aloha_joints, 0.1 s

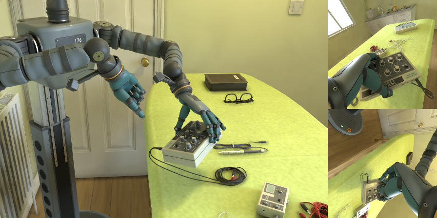R joints 92 41 -79 95 107 -71 -103, 494 -57 215, 65 23 -73, -67 62 -40, 10, tips 15 29 124, 15 64 125, 6 43 74, -10 40 66, -21 39 59. L joints 77 36 -82 90 43 -53 76, 597 64 127, 18 -32 -93, -98 -9 -16, 96, tips 15 7 123, 21 -110 120, 3 -110 122, -12 -113 117, -31 -124 85. Torso joints 780. Camera 1061 -657 610, -57 71 -42, 77 63 2
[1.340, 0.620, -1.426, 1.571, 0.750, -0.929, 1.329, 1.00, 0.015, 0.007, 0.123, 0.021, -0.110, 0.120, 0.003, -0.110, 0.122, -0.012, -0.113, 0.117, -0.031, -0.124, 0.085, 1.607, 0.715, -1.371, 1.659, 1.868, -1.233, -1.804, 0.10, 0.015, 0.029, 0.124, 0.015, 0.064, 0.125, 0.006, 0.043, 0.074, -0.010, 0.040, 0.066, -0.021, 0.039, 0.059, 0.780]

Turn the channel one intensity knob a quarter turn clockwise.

[1.373, 0.630, -1.436, 1.561, 0.816, -0.847, 1.154, 0.91, 0.016, -0.024, 0.124, 0.021, -0.094, 0.124, 0.004, -0.097, 0.124, -0.012, -0.111, 0.118, -0.031, -0.124, 0.085, 1.607, 0.715, -1.371, 1.660, 1.868, -1.232, -1.804, 0.10, 0.015, 0.029, 0.125, 0.014, 0.064, 0.125, 0.006, 0.043, 0.074, -0.010, 0.040, 0.066, -0.021, 0.039, 0.059, 0.780]
